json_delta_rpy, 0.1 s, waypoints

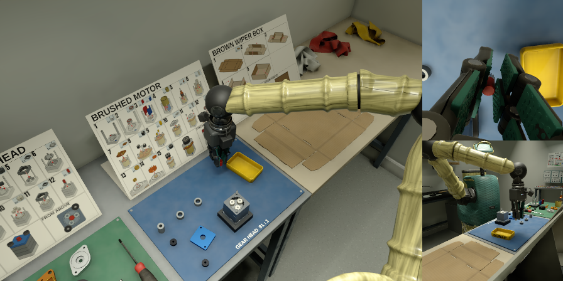R 695 -141 101, 2 0 -100, 5 -100 0, 13. Camera 113 147 890, 61 -28 -74, -40 -92 1

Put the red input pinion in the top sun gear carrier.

{"arm": {"position": {"x": -44.7, "y": -2.3, "z": 30.0}, "rotation": {"roll": 0.2, "pitch": 0.5, "yaw": -9.0}, "grip": 0.09}}
